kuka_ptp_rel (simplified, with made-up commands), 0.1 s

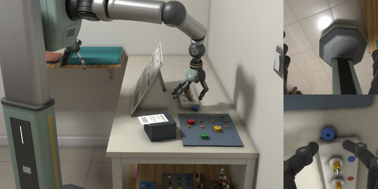R joints 63 89 -88 91 -65 -1 -24, 362 -607 74, 0 0 -100, -43 90 0, 36, tips 0 -28 145, 23 99 133, 0 26 146, -23 102 129. L joints 95 36 -116 113 -67 -5 -105, 454 170 112, 0 0 -100, 0 -100 0, 126, tips 0 76 145, 23 -74 147, 0 -74 147, -23 -74 147. Torso joints 807. Base. Camera -1171 -1075 721, 83 41 -37, 44 -90 -1

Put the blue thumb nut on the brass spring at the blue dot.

R: PTP_REL {A1 -0.49, A2 -0.61, A3 -0.26, A4 -0.72, A5 0.75, A6 -0.06, A7 -0.60}
R: GRIP(36.4)
